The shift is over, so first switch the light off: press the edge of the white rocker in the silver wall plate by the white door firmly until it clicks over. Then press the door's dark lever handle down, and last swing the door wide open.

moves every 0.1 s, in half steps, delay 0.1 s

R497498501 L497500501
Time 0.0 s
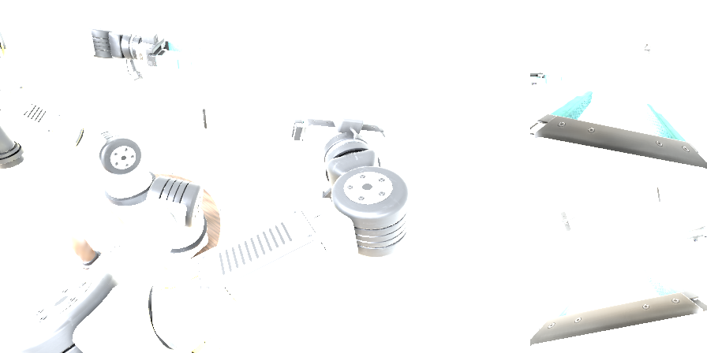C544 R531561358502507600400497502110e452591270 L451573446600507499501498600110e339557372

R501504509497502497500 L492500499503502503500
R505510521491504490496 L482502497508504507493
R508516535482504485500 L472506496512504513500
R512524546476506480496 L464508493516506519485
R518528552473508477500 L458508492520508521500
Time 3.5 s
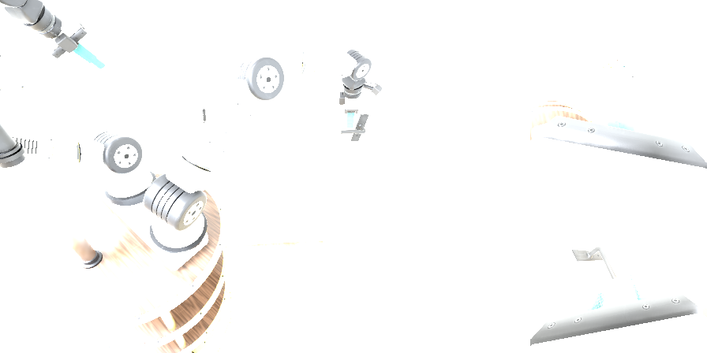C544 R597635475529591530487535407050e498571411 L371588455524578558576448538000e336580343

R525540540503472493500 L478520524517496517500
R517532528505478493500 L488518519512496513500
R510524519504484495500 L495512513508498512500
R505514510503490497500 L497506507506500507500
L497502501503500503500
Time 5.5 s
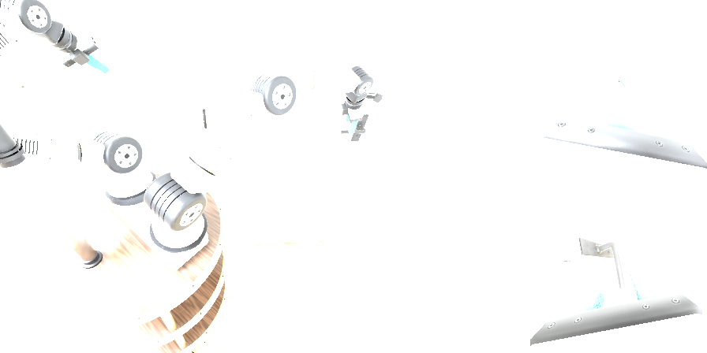C544 R602645484527588539510538408050e508581413 L367596467512572568583455533000e337580342

L497500507
L496500509
L496500509
L498500510
L497500514
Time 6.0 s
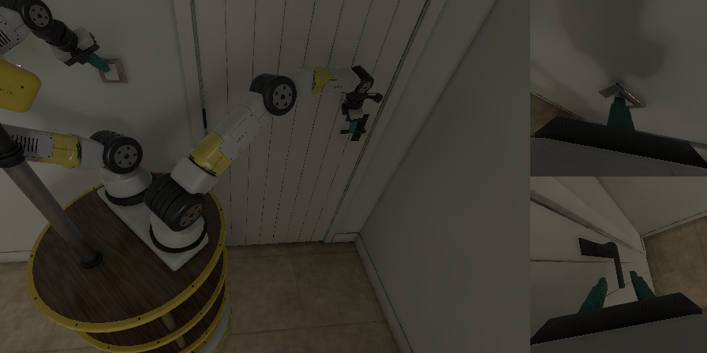C544 R602645484527588539510538408050e508581413 L367596469512573568583455533000e336579344

L496500516
L498498499
L500496478504500500540e496522481
L500492449503500499540e500540466
L499486425500500500540e506548457
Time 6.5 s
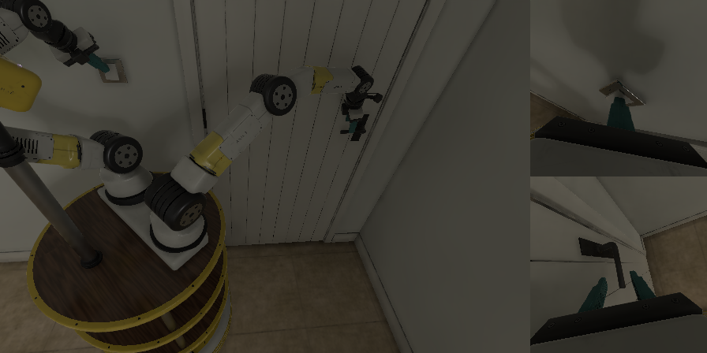C544 R602646485527588539510537408050e508582413 L367595466512572568583455532000e336580343

L499480418500500500540e510548459
L500478423500500500540e509542465
L498478433500500500540
L496478445500500500540
L495484457498500499540
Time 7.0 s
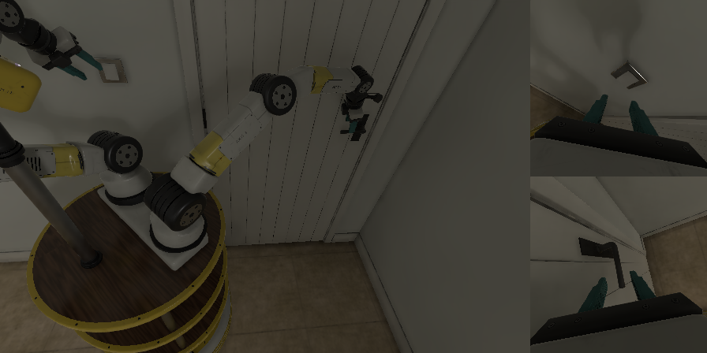C544 R602645484527588539510538408050e508581413 L367590446512571569583455532058e338593332

L498488467498500499540
L496492481500500500522
hold
R498498499
hold
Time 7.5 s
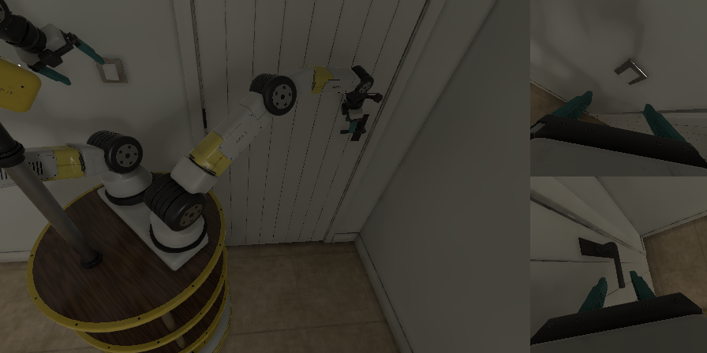C544 R602645484527588539510538408050e508581413 L367588441512572569583455532110e339596330

R500502500
R504520506
R511542517
R516560525
R518566526500500500460 L499500497
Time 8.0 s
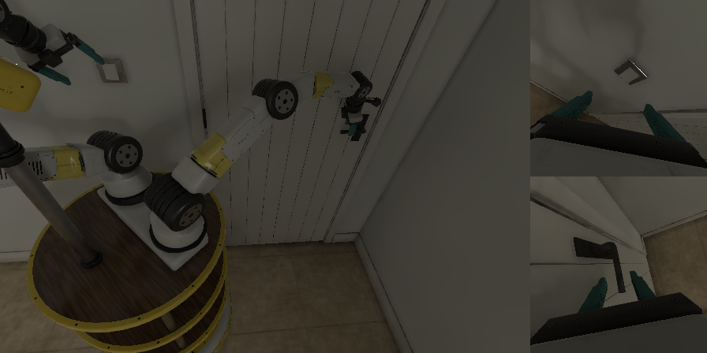C544 R604652487527588539510537408050e510586414 L367588441512572569583455532110e339596330

R515552521500500500460
R510532513501500498460
R502514505
L496500499
R498498499500500500460
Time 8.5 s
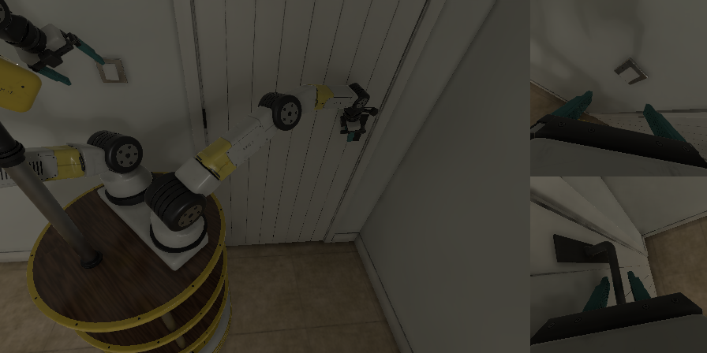C544 R608663491527588539510537408029e515597417 L367588441512572569583455532110e339596330

hold
R498498499500500500500
hold
hold
hold
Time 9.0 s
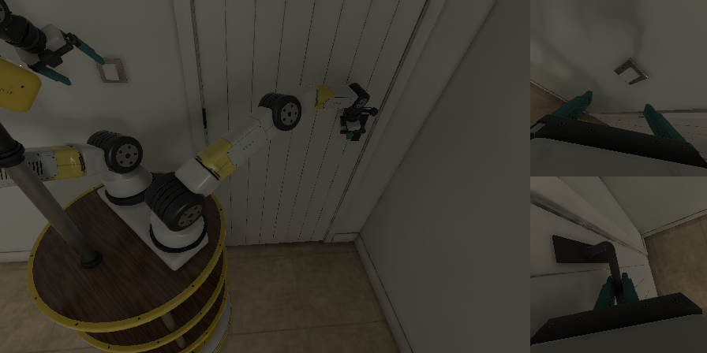C544 R608663491527588538508538408016e515597418 L367588441512572569583455532110e339596330

R498506499500494496500
R500514500500490494500
R504530501498486489500
R508544501498482489500
R515548501498480489500
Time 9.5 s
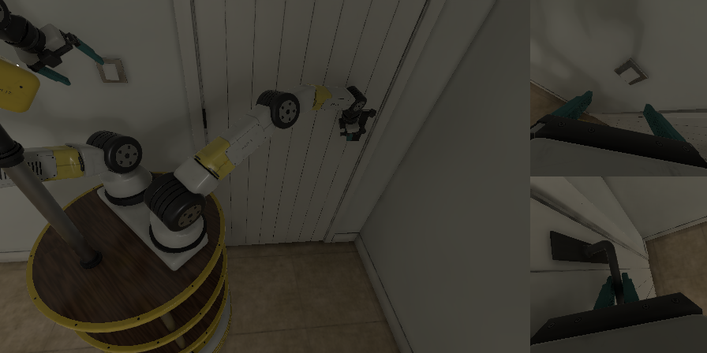C544 R608666491531586540515537408017e514595418 L366588441512572569583455532110e339596330

R521548502496482488500
R523540500494484489500
R524532499493486491500
R522526498495488492500
R522522498496492494500
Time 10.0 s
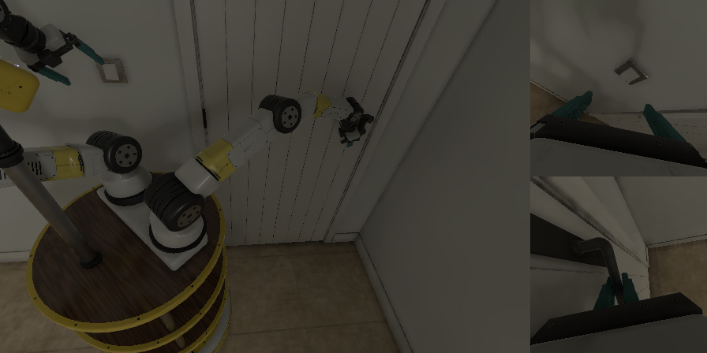C544 R612674492534584541528533410016e516599418 L366588441512572569583455532110e339595330

R520518497495494496500
R519514496495494496500
R519512490495494496500
R517510483
R517510472494498498500
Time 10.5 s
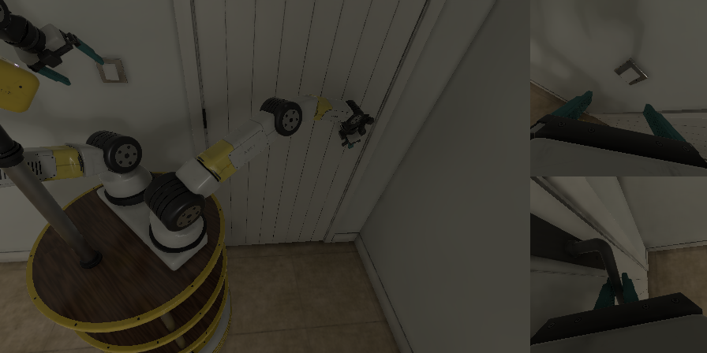C544 R614676493535584541532531410016e517602418 L366588441512572569583455532110e339595330

R518510464494500498500
R518510470
hold
hold
R517510489
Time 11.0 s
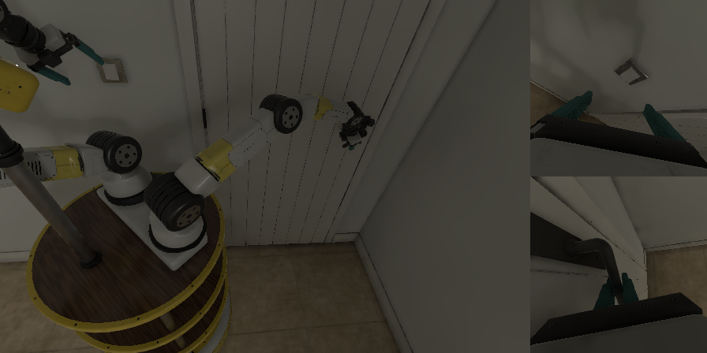C544 R614676489536584541530531410016e517599417 L366588441512572569583455532110e339595330

R518510486496498499500
R517510472496500499500
R517510455496504499500e500492496
R511506438495506507500
R501502425494508515500
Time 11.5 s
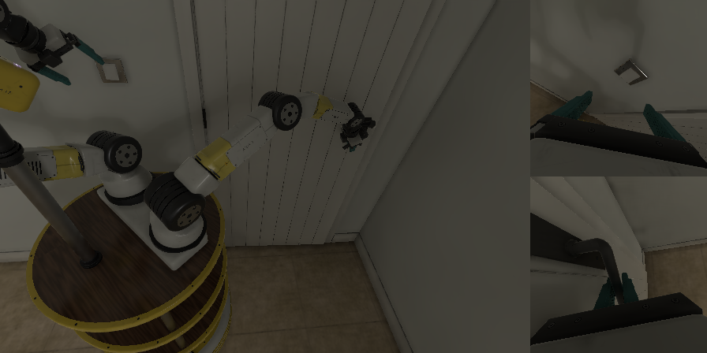C544 R614676485536584539527531409016e515596416 L366588441512572569583455533110e339595330

R490496415495508524500
R482490407497508531500
R477486403498510533500
R476484401499510532500
R472482399499510532500
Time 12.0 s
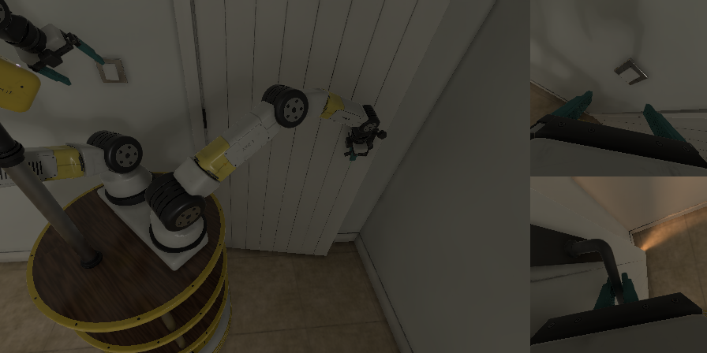C544 R607673463518591536507536407016e517587407 L366588441512572569583455533110e339596330

R471480399499510532500
R467480397501510530500
R465480396502510529500
R463480396503510527500
R462482398503510525500
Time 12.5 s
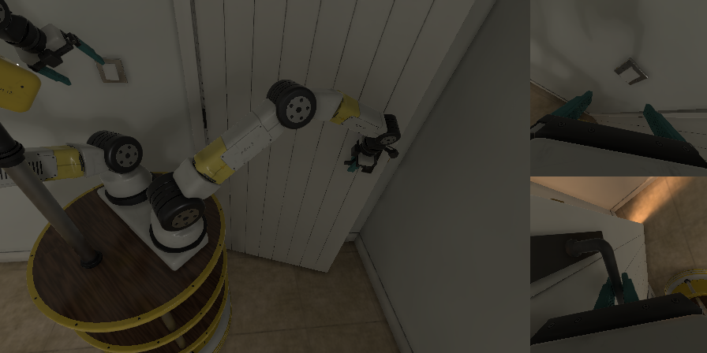C544 R597667437496592539482538409016e519578393 L366588441512572569583455533110e339596330

R460484399505510521500e496474454
R459486401505510519506
R455488399504508517500
R453488400505508515500
R450486401506508513500
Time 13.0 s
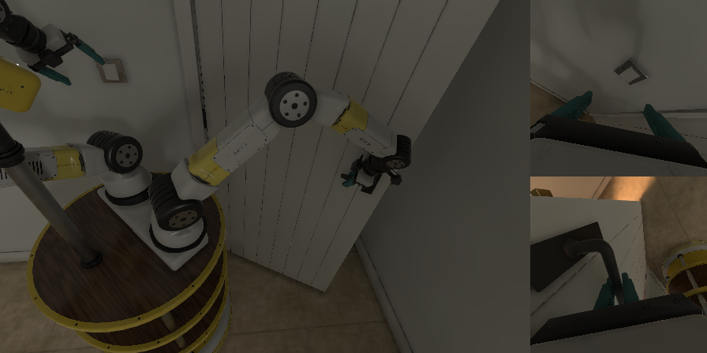C544 R585664412485588546462537416017e516568379 L367588441512572569583455533110e339596330

R449486405506510511500
R448488407505512508500
R445488408502512505500
R441490409502514505500
R438490412504514506500
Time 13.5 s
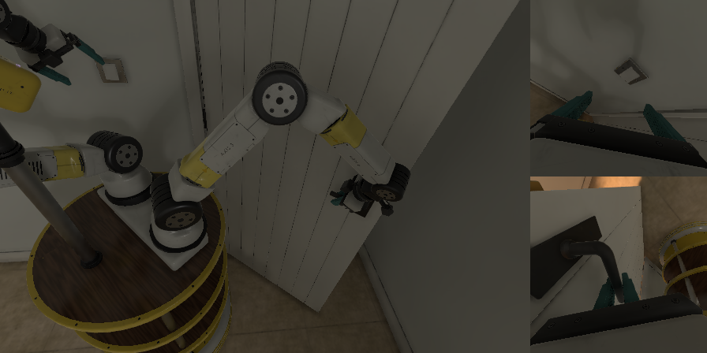C544 R569663389484584552448538424017e508559366 L367588441512572569583455533110e339596330

R435490413504512506500
R434492417504512506500
R430492420503512503500
R427492423503512503500
R424492426504514506500
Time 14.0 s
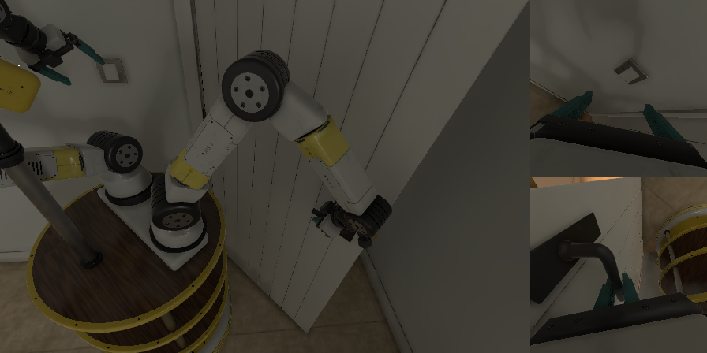C544 R550663368488581558435538434017e497551355 L367588441512572569583455533110e339595330

R423494427504514506500
R420494430505512504500
R417494432503512503500
R416494435503512503500
R414494439506514502500
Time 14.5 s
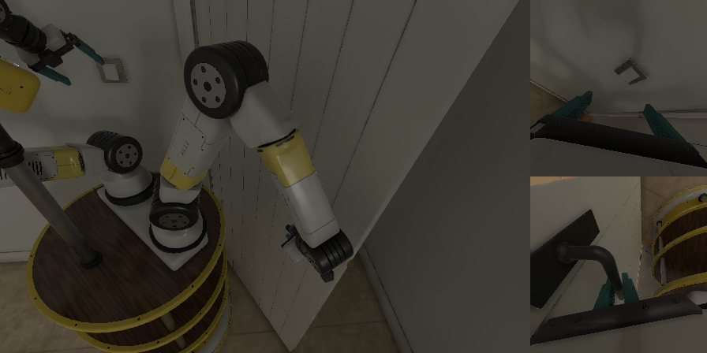C544 R528662351494578563424537446017e485546346 L367588441512572569583455533110e340595330

R413494443506514502500
R411496446503512503500
R417496453501512503500
R428496459502510501500
R439496468502508501500
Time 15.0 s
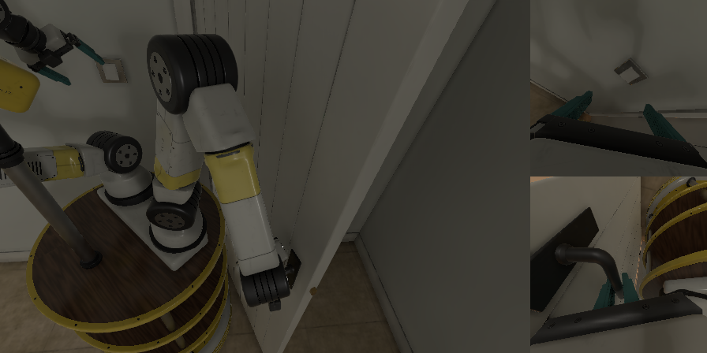C544 R504662339502575566416538460017e474543341 L366588441512572569583455533110e340595330

R452496473501506503500
R465496480
R477498482500500500533
R488498487
R494498489
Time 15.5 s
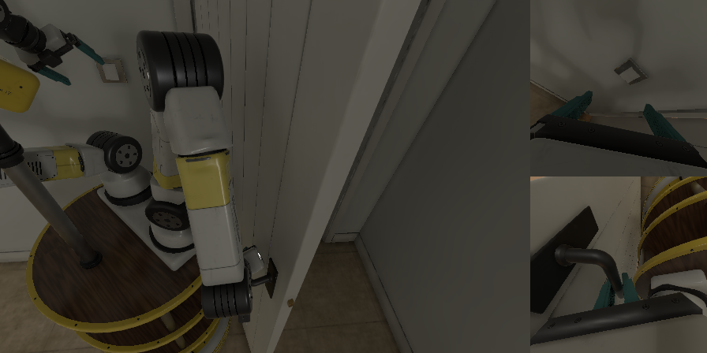C544 R493662335506574567414537466017e470542339 L366588441512572569583455533110e339595330

R499498491498498499500
hold
hold
hold
hold
hold
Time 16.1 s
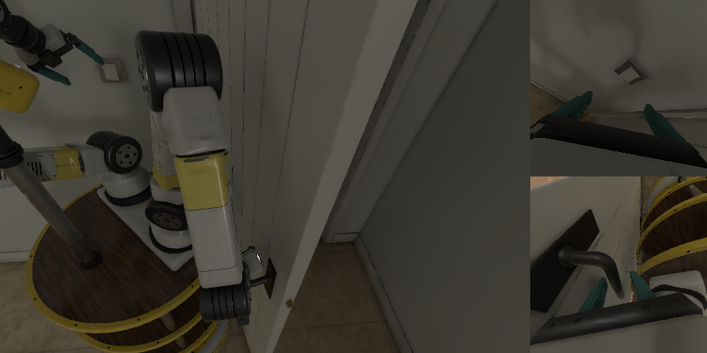C544 R493662334505574567414537465050e469542339 L366588440512572569583455532110e339595330

hold
hold
R499498504
hold
R499500502
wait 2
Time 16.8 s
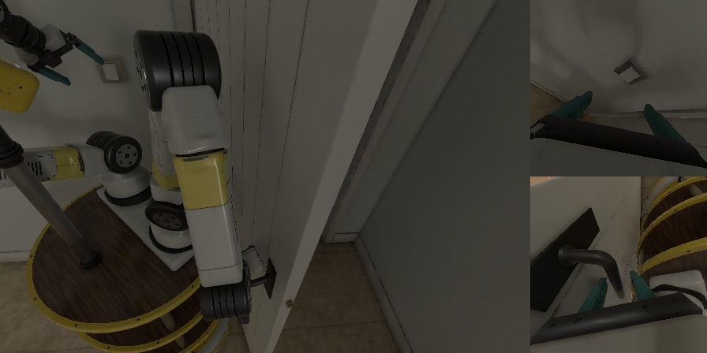C544 R493662335505574567414537465050e469542339 L366588440512572569583455532110e339595330

R493484497
R486464492
R480442484
R476428474
R472424466
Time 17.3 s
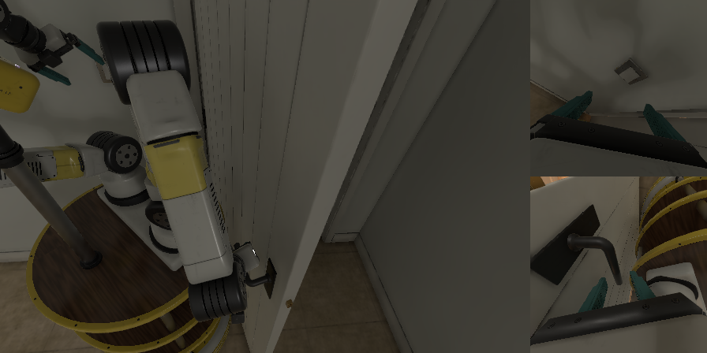C544 R490652332505575566414537465050e458540340 L366588440512572569583455533110e339595330

R472430461
R475446465e470500501
R481464471e486500497
R491482486
hold
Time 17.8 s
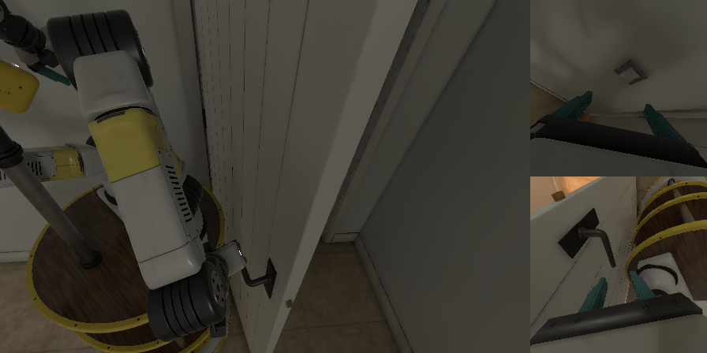C544 R484637323506575566414538465050e444539342 L366588440512572569583455532110e339595330

hold
R500500500
hold
hold
hold
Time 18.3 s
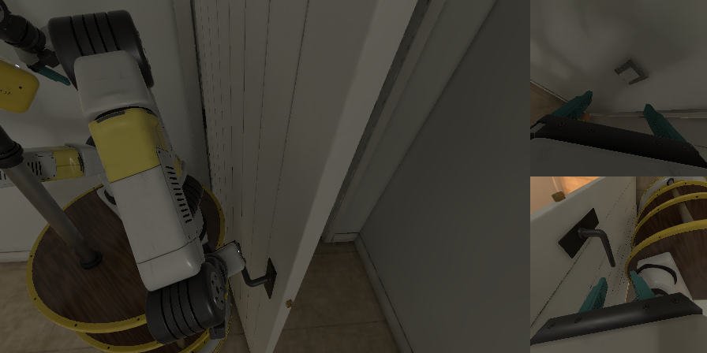C544 R484637322505574567414537465050e444539341 L366588440512572569583455532110e339595330

hold
hold
hold
hold
hold
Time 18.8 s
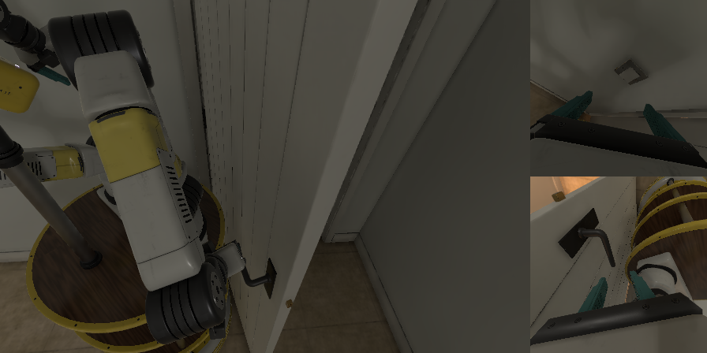C544 R484637322505574567414537465050e444539341 L366588440512572569583455532110e339595330

hold
hold
hold
hold
hold
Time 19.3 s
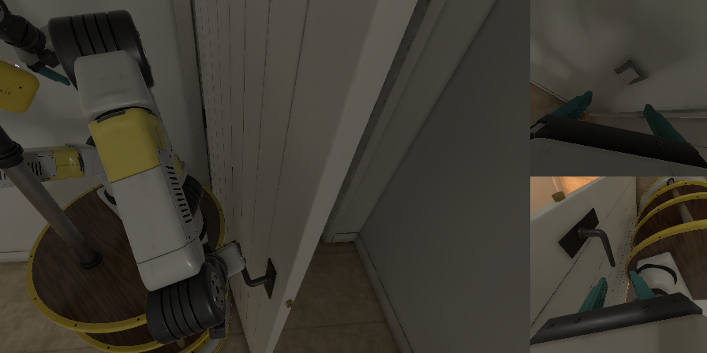C544 R484637322505574567414537465050e444539341 L366588440512572569583455532110e339595330

done
